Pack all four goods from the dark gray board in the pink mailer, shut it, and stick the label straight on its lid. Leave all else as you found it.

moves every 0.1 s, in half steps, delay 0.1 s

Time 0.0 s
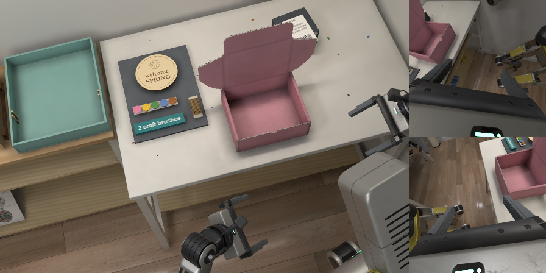C564 R579812402423561482475497597110e643847402 L507814346561563548536532413110e462830270

hold
B500500506
B500500521
B500500536
R498500499 B500500542
B500500534
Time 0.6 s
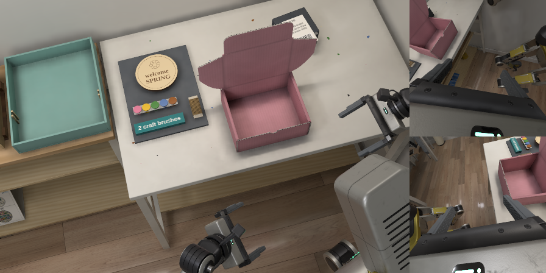C564 R570812401425561475467497594110e633847407 L504814339556563554544532416110e465830259

B500500517
R502500501
hold
hold
hold
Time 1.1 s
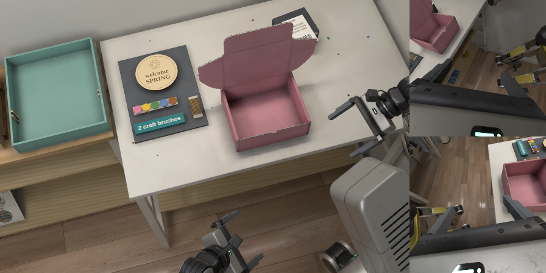C564 R567812400426561473464497593110e630847408 L503814336554563555546532417110e466830255

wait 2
R496496498503498499500
R492490498507496499500
R488486496510494498500e496476513
R485484495513492497500e496470518
R481480493517492497500e492462521
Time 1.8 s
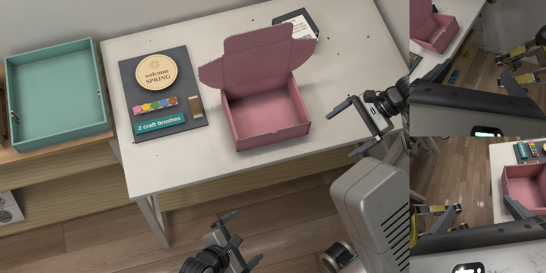C564 R564809399428564474460491591110e629842411 L503814336554563555546532418110e466830255

R479476492520492496500e491454522
R479472492522492495500e491446522
R479472494525492495500e489440521
R478472496526492493500e496434521
R479472496528492494500e498430517
